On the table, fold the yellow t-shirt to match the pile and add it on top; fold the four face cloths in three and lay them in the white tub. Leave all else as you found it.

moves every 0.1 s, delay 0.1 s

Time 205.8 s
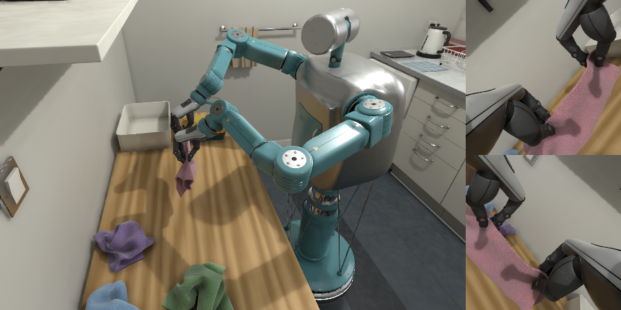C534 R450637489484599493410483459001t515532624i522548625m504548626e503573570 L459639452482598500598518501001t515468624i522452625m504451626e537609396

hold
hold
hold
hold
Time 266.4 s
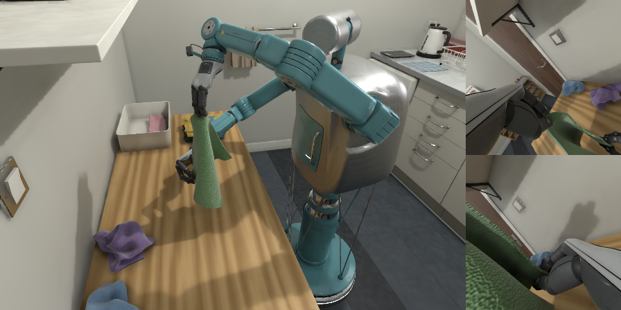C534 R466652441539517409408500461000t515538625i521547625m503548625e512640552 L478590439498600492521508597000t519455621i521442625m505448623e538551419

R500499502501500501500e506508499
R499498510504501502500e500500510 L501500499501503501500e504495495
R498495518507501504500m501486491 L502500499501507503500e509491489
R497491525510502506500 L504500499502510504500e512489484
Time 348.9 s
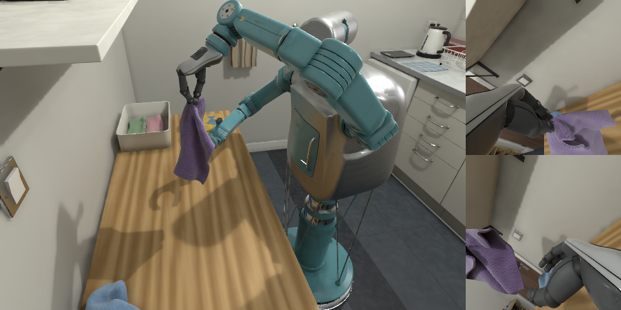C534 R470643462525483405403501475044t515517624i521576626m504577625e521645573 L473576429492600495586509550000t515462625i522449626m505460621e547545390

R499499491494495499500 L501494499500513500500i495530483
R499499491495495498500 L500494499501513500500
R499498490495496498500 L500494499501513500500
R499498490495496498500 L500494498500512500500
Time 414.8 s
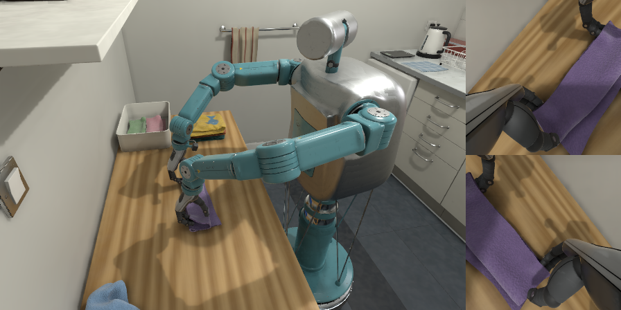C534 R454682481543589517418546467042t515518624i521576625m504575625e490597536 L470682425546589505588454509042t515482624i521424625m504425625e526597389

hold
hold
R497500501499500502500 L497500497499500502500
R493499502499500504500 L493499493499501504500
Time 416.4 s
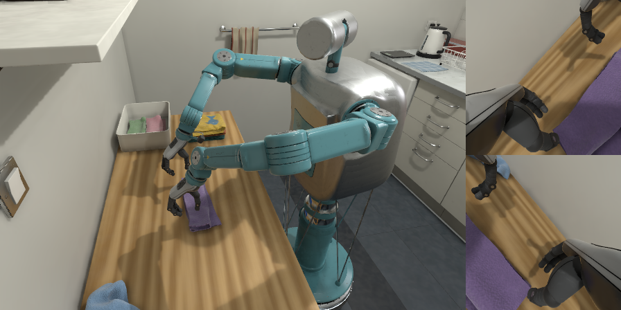C534 R447671478516598506408517464042t515518624i521575625m504575625e491587544 L463671424518598502598482509042t515482624i521425625m504425625e529587383

hold
hold
R501505499 L500504500
R501510499e500501496 L499509500
R501514499e499505494 L499515500
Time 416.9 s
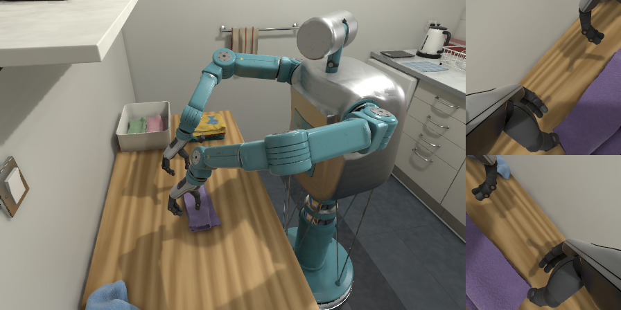C534 R447672478516598506408517464042t515518624i521575625m504575625e491587543 L463671424517598502598483509042t515482624i521425625m504425625e529588383

R500516498e499513497 L499518501
R501519499500500501500e499520500 L498519501
R501520499e500518500 L499519500
R501519499 L499519500
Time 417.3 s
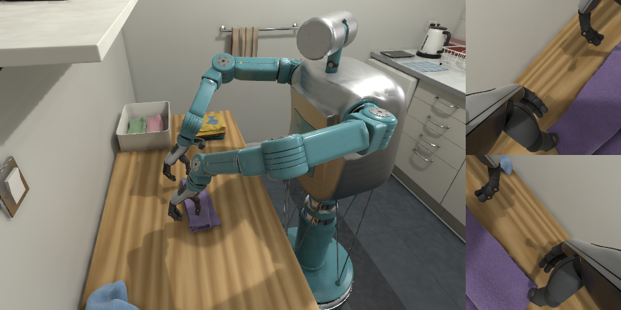C534 R448679477516598506408517464042t515518624i521575625m504575625e490592542 L462679425518598502598482509042t515482624i521425625m504425625e528592385

R501518498 L499518501
R501515499 L498514500500499501500
R501511500 L499510500
L500505500
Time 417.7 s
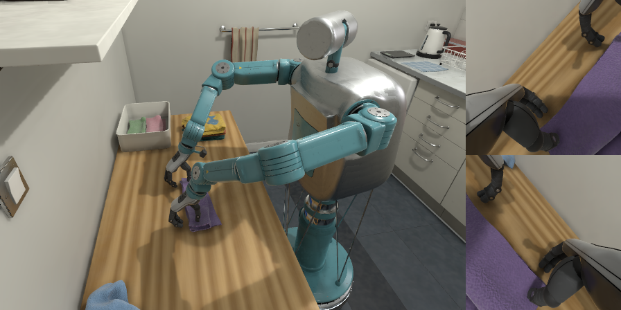C534 R448686477516599506408517464042t515518624i521575625m504575625e490598540 L462686425517598502598483509042t515482624i521425625m504425625e527597387

L500502500
hold
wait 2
R500501500 L500501500
R500502500
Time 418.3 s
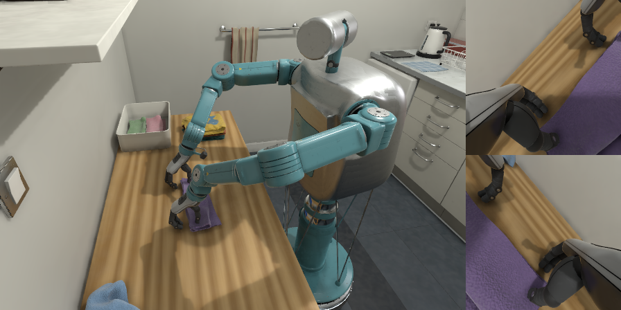C534 R448687477516599506408517464042t515518624i521575625m504575625e490599540 L462687425517599502598483510042t515482624i521425625m504425625e527598387

L500502500
R500502500
Rt500501501 L501502500
R501502500
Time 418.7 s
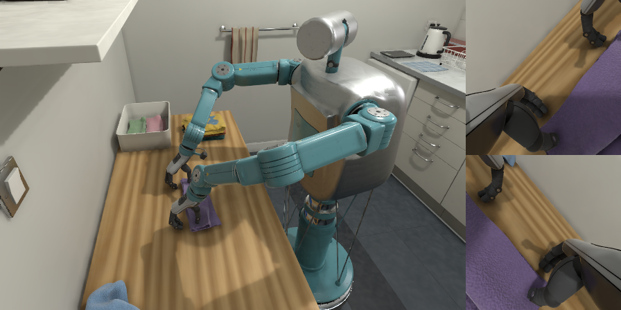C534 R448688477516599506408517464042t515518624i521575625m504575625e490599540 L462688425517599502598483510042t515482624i521425625m504425625e527598387

hold
Lt499499501
Rt501500500
Li500501501
Rt501504499i500498500m500498500 Lt500497500i500502501m500503500
Rt500506499i500496500m500496500 L501501500t500493499i500505500m500505500
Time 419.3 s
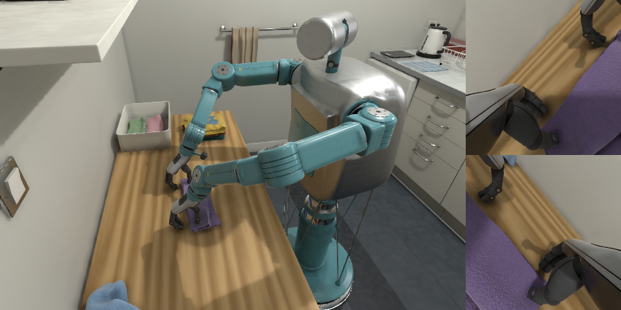C534 R449688477516599506408517464041t515519625i521575625m504575625e490599540 L462688425517599502598483510041t515481625i521425625m504425625e527599387

R502502501i500496500m500496500 L502502500i500506499m500505500
R503501501i500496500m500496500 L502502500t500494500i500507500m500505500
R502501501t501504500i500496500m500496500 L502501500t500495500m500505500
R502501501i500496500m500496500 L502501500t500495500i500504500m500505500
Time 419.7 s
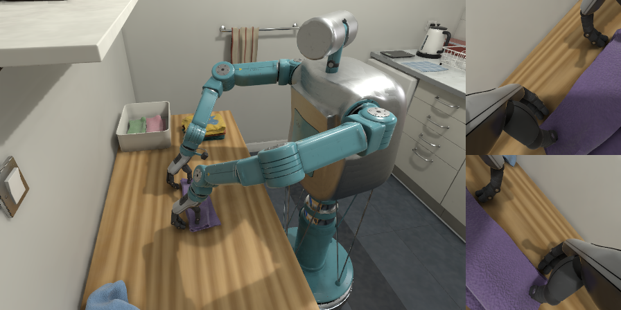C534 R449688477516599506408517464032t515524624i521571625m504571625e490599541 L463688425517599502598483510030t515476625i521431625m504430625e527599387

Rt501503500i500496500m500496500 L502501500t501494500i500506500m500505500
R502501500t500503500i500496500m500496500 L502501500t501494500i500506500m500505500
R503502500t500503500i500496500m500496500 L502501500t501494500i500506500m500505500
R503502500t500503500i500496500m500496500 L502502501t500493500i500506500m500505500
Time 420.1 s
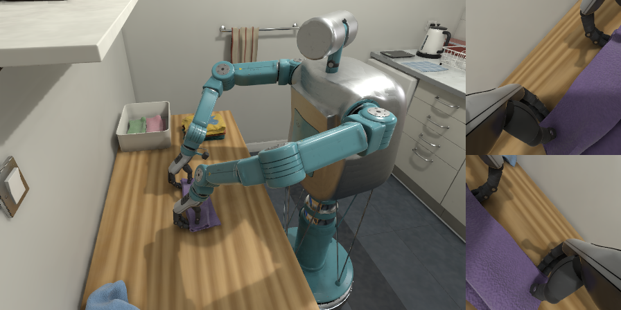C534 R450688477516599506408517464024t515527624i521566625m504566625e490599541 L464688425517599502598483510019t515472625i521437626m504437625e527598386

R502502501t501503500i500496500m500496500 L502502501t500493500i500506500m500505500
Rt501503500i500496500m500496500 Lt501494499i500507499m500505500
R501502500i500495500m500496500 Lt501498499i500508499m500505500
Rt501503500i500495500m500496500 Li500508499m500506500
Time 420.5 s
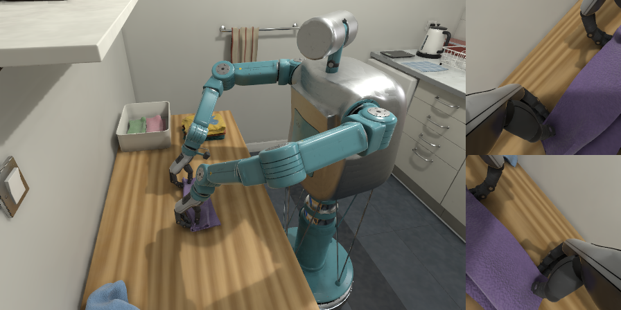C534 R451688478516599506408517464016t514530624i521561625m504561625e490599542 L464688425517599502598483510010t514468626i521442626m504442626e528598386

R500503500t501504500i500495500m500496500 Li500508499m500506500
Ri500494500m500496500 Li500508498m500506499
Rt501500500i500494500m500495500 Li500503499m500507499
Ri500493499m500495500 Lt501486497i499508497m500504498
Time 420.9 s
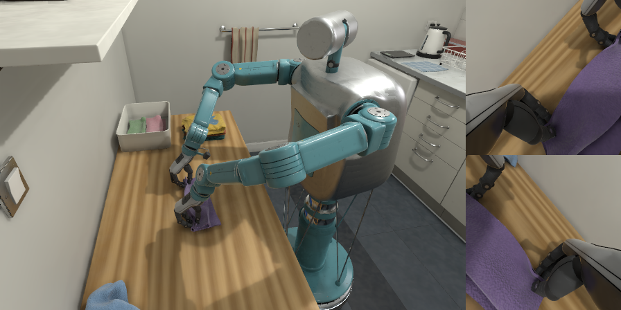C534 R451688478516599506408517464011t514531624i521557626m504557625e490599542 L464688425517599502598483510008t514471625i522448626m504447626e528598386

Ri500492499m500495500 Lt503470490i498518492m500509495
Ri500493499m500494500 Lt505457480i497527486m501513491
Rm500494500 Lt506456477i497528484m501515491
R501503501t502512498i499493498m500496498 Li498528484
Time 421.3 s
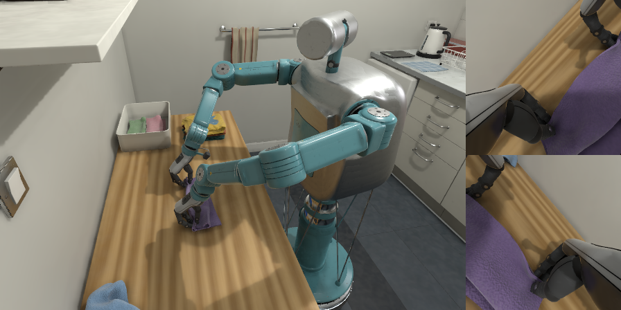C534 R451688477516599506408517464008t514528625i521551626m504552626e490599541 L464688425517599502598483510003t515468625i520450625m503449626e528598386

Rt503528491i498484493m500492495
Rt505542482i497475487m501487492
Rt506543479i497473485m501485491 Lm500515491
Ri497473485m502485491 Lt505458478
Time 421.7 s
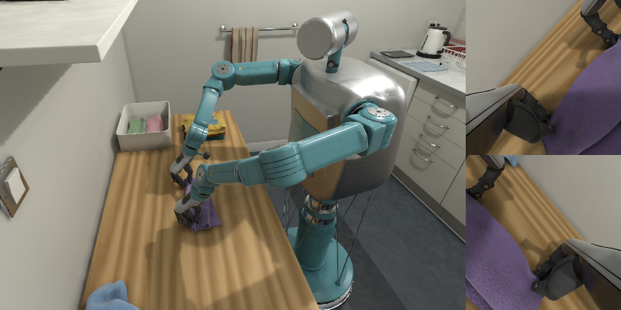C534 R451688477516599506408517464003t514531625i521548625m503550626e490599542 L464688425517599502598483510002t516467625i521450625m506449626e528598386

Rt506542479m502484491
Ri496473484 Lt505457478i496529484
Rt506543479m501483491
Rt506543478 Lm503515491
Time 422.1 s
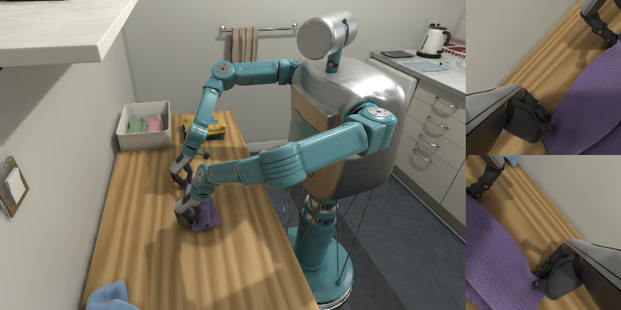C534 R451688477516599506408517464002t515532624i521548625m503550626e490599542 L464688425517599502598483510002t515467625i521450626m503450626e528598386

Rm502483490 Lt506456477m503516491
hold
hold
hold
R501497501 L501497500
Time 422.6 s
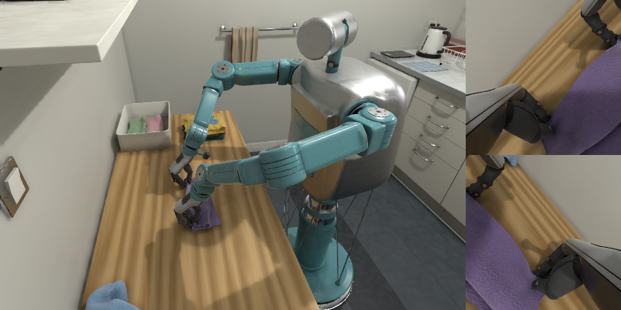C534 R451688478516599506408517464002t515532624i522549625m504550627e490599542 L464688425517599502598483510002t515467625i521451625m503450626e528598386

R502491501500499501500 L501490500499501501500
R503484502 L502482500499501502500
R503479502499500502500t506543478m502483490 L502477500499500503500
R504476501498500503500 L503475500499500503500
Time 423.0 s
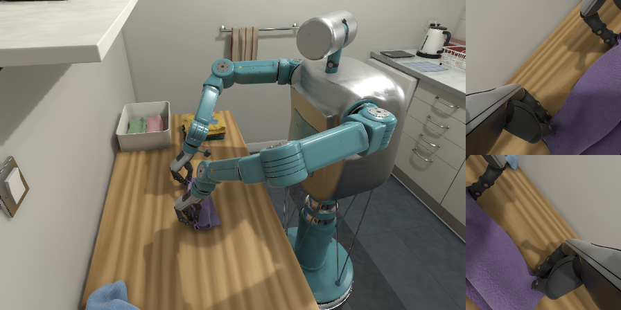C534 R452684478515599506408516463001t515533624i522548625m504550627e490596544 L465684425516599501598484509001t515467625i521451625m503451626e528595384

R506476502498500504500 L505475501499500504500
R507475502498500505500e502482511 L507475502500500505500e507482491
R507475502498500505500 L507475502500500505500
R505475501498500504500 L506476501499500505500
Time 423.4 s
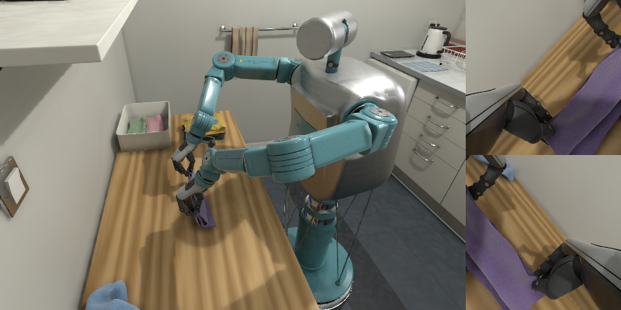C534 R454674479509600503408509463001t515533624i522549625m503550627e491590549 L467673426509600500599491509001t515467625i521451625m503451626e531588380

R503476501499500504500 L504476501499500504500
R500475500499500503500 L500475500500500503500
R498475500499500503500 L498475500500500503500
R496475499499500502500e503485503 L496475499500500503500e504485499
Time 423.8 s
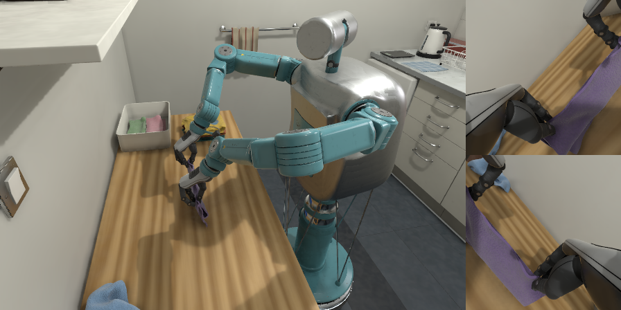C534 R455663479502600501407503463001t515533624i522549625m503550627e492584553 L468662426503600500600497509001t515467625i521451625m503451626e534583377

R495476499499500502500e503485502 L495475499500500502500
R494476499499500502500e503488503 L494475499500500502500
R494476499499500502500e503488501 L494476498499500502500
R493476498500500502500 L493476498499500502500
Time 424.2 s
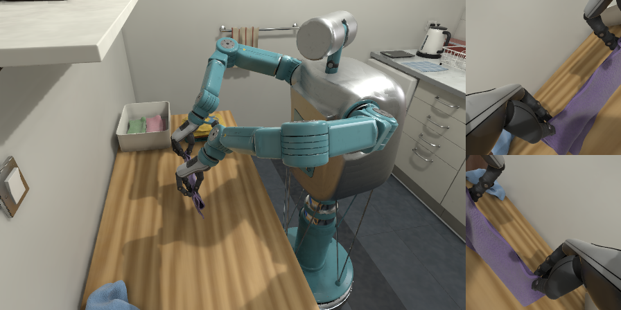C534 R453652478499600499407499463001t515533624i522549625m503550627e494578555 L466651426499600500600501509001t515467625i521451625m503451626e536577376

R493476498500500502500 L493476499500500502500
R492477498499500502500 L491477498500500502500
R490477498 L490477498500500502500
R489477497500500501500 L490477498
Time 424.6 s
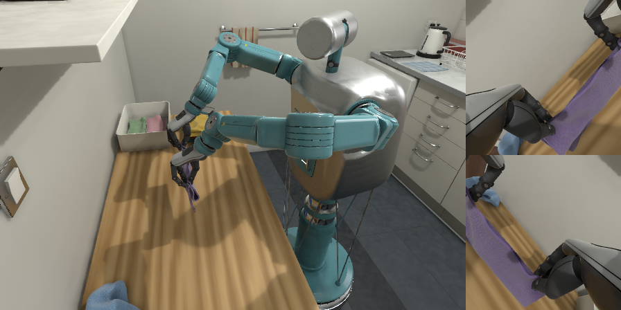C534 R450642477496600499407496463001t515533624i522549625m503550627e495574555 L462641425496600499599504510001t515467625i521451625m503451626e538572377

R489478496500500501500 L489478497500500502500
R491483497499500501500 L491483498
R494488499499500501500 L494489499
R496494500 L496494499
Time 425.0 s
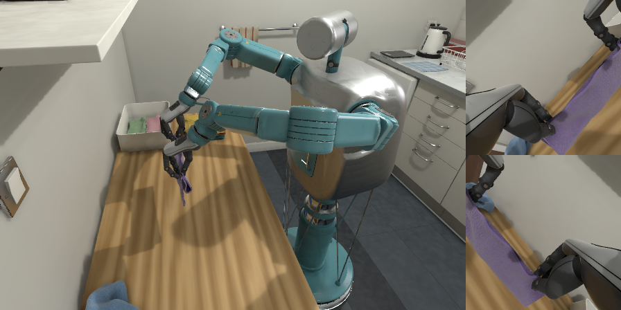C534 R445633476495600498407494463001t515533624i522549625m503550627e496571554 L458632424494600499599506509001t515467625i521451625m503450626e538569377

hold
hold
hold
R501500500
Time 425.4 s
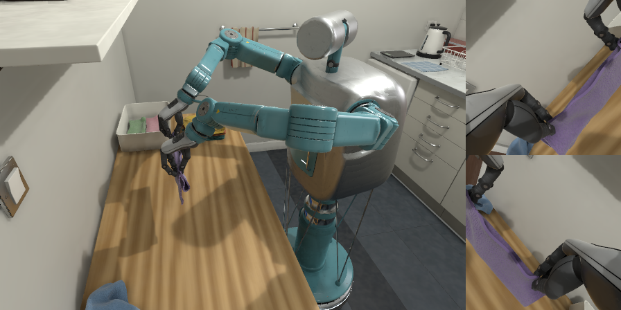C534 R444632476494600498407494463001t515533624i522549625m503550627e496570554 L457631424494600499599506509001t515467625i521451625m503450626e538569378

hold
hold
hold
hold
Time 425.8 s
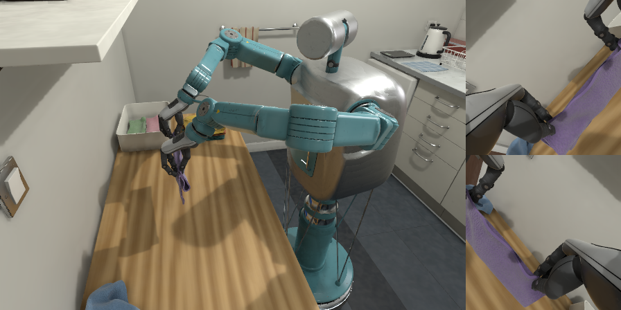C534 R445632476494600498407494463001t515533624i522549625m503550627e496570554 L457631424494600499599507509001t515467625i521451625m503450626e538569378

hold
hold
hold
hold
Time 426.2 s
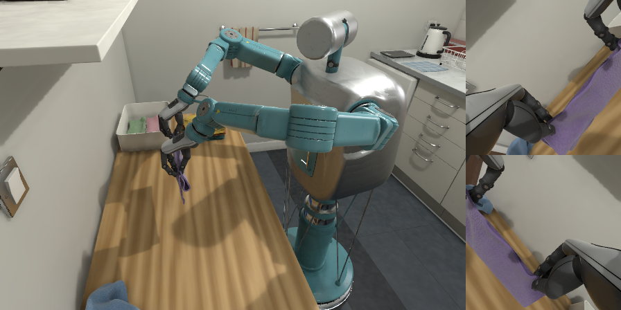C534 R445632476494600498407494463001t515533624i522549625m503550627e496570554 L457631424494600499599507509001t515467625i521451625m503450626e538569378

hold
hold
hold
hold
